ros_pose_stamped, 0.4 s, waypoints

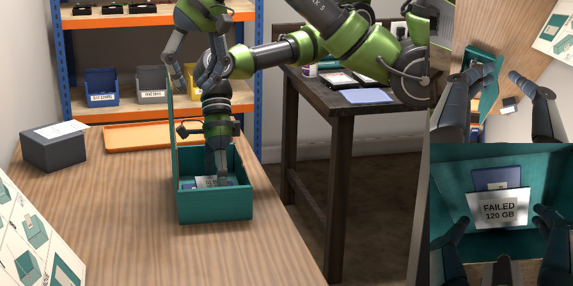R 428 -12 36, 1 -2 -100, 6 -100 2, 109, tips 0 -65 145, 12 62 147, -12 62 147. L 480 164 309, 14 0 -99, 92 37 13, 24, tips 0 21 146, 12 -20 147, -12 -20 147. Base. Camera 513 1135 596, -6 -92 -38, -100 8 -2
right_pose: {position: {x: 0.4280, y: -0.0116, z: 0.0364}, orientation: {x: 1.000, y: 0.028, z: 0.004, w: 0.010}}
right_gripper: {position: 0.1094}
right_thumb: {thumb_x: 0.0000, thumb_y: -0.0650, thumb_z: 0.1447}
right_index: {index_x: 0.0115, index_y: 0.0615, index_z: 0.1469}
right_middle: {middle_x: -0.0115, middle_y: 0.0616, middle_z: 0.1467}
left_pose: {position: {x: 0.4800, y: 0.1636, z: 0.3090}, orientation: {x: 0.559, y: 0.826, z: 0.040, w: 0.056}}
left_gripper: {position: 0.0240}
left_thumb: {thumb_x: 0.0000, thumb_y: 0.0211, thumb_z: 0.1456}
left_index: {index_x: 0.0115, index_y: -0.0199, index_z: 0.1469}
left_middle: {middle_x: -0.0115, middle_y: -0.0200, middle_z: 0.1469}
base: {forward: 0.0000, left: 0.0000, turn_left: 0.000}

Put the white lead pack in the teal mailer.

right_pose: {position: {x: 0.4280, y: -0.0116, z: 0.0564}, orientation: {x: 0.999, y: 0.030, z: 0.007, w: 0.010}}
right_gripper: {position: 0.0961}
right_thumb: {thumb_x: 0.0000, thumb_y: -0.0555, thumb_z: 0.1457}
right_index: {index_x: 0.0115, index_y: 0.0540, index_z: 0.1468}
right_middle: {middle_x: -0.0115, middle_y: 0.0536, middle_z: 0.1467}
left_pose: {position: {x: 0.4801, y: 0.1633, z: 0.3089}, orientation: {x: 0.559, y: 0.826, z: 0.040, w: 0.056}}
left_gripper: {position: 0.0237}
left_thumb: {thumb_x: 0.0000, thumb_y: 0.0208, thumb_z: 0.1451}
left_index: {index_x: 0.0115, index_y: -0.0196, index_z: 0.1461}
left_middle: {middle_x: -0.0115, middle_y: -0.0197, middle_z: 0.1461}
base: {forward: -0.0005, left: -0.0001, turn_left: 0.000}
